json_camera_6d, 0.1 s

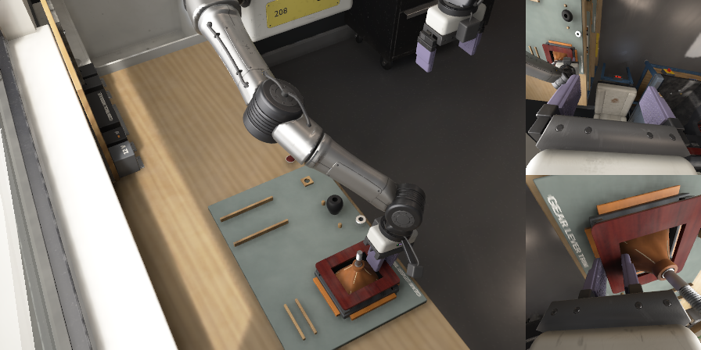R 262 188 1180, -14 72 68, -89 21 -41, 26. L 360 -238 1039, 7 65 75, 90 -37 24, 94. Camera 1096, -7 -65 -75
{"right": {"position": [0.262, 0.188, 1.180], "rotation": [0.440, 0.661, -0.607, -0.887, 0.214, -0.410], "gripper": 0.026}, "left": {"position": [0.360, -0.238, 1.039], "rotation": [-0.439, -0.660, 0.610, 0.896, -0.372, 0.243], "gripper": 0.094}}

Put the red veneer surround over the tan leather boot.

{"right": {"position": [0.262, 0.194, 1.186], "rotation": [0.441, 0.661, -0.607, -0.887, 0.221, -0.405], "gripper": 0.016}, "left": {"position": [0.360, -0.239, 1.039], "rotation": [-0.439, -0.660, 0.610, 0.896, -0.371, 0.242], "gripper": 0.094}}
